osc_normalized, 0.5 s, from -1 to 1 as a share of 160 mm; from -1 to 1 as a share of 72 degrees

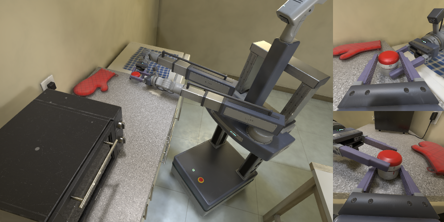R 493 -542 928, 70 66 -29, 69 -73 0, 61. L 493 -538 964, 45 -88 -14, -89 -45 0, 61. Camera 965 468 1722, -44 -57 -69, -85 52 11

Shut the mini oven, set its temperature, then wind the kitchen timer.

[-0.002, 0.001, 0.001, 0.000, 0.000, 0.000, -0.33, -0.001, -0.011, 0.006, 0.000, 0.002, -0.291, -0.33]
